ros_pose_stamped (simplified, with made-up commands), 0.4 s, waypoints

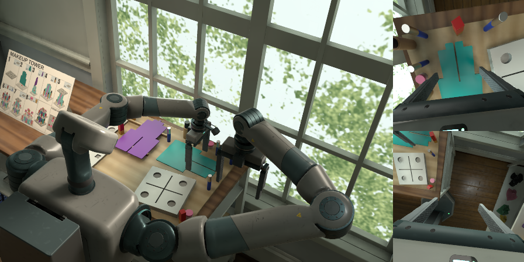R 432 -295 325, 0 0 -100, 0 -100 0, 128. L 737 17 47, 0 0 -100, -100 2 0, 128. Base. Camera -519 -630 1372, 68 36 -64, 50 -87 5
right_pose: {position: {x: 0.4316, y: -0.2953, z: 0.3250}, orientation: {x: -1.000, y: 0.000, z: 0.001, w: 0.001}}
right_gripper: {position: 0.1280}
left_pose: {position: {x: 0.7369, y: 0.0174, z: 0.0471}, orientation: {x: 0.700, y: -0.714, z: 0.000, w: 0.001}}
left_gripper: {position: 0.1280}
base: {forward: 0.0000, left: 0.0000, turn_left: 0.000}

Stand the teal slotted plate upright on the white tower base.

right_pose: {position: {x: 0.4315, y: -0.2951, z: 0.3251}, orientation: {x: -1.000, y: 0.000, z: 0.001, w: 0.000}}
left_pose: {position: {x: 0.7385, y: 0.0194, z: 0.0203}, orientation: {x: 0.700, y: -0.714, z: 0.001, w: 0.001}}
base: {forward: -0.0001, left: 0.0001, turn_left: 0.000}
